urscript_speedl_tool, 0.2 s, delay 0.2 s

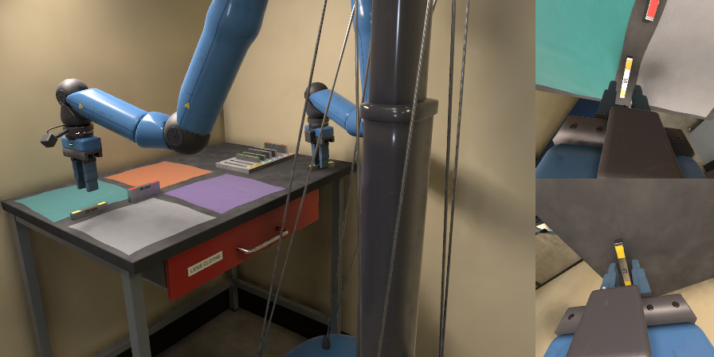R 163 387 1433, 6 100 3, -50 0 86, 26. L -461 333 1081, 0 100 0, 80 0 -60, 30. Base. Camera 1210, -1 29 96, 100 3 0

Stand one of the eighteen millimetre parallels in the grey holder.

speedl(in_tool([0.000, 0.000, 0.000, 0.00, 0.00, 0.00]), a=5) # right
rq_move(254) # right
speedl(in_tool([0.000, 0.000, 0.000, 0.00, 0.00, 0.00]), a=5) # left
rq_move(173) # left
set_base([0.000, 0.000, 0.00])
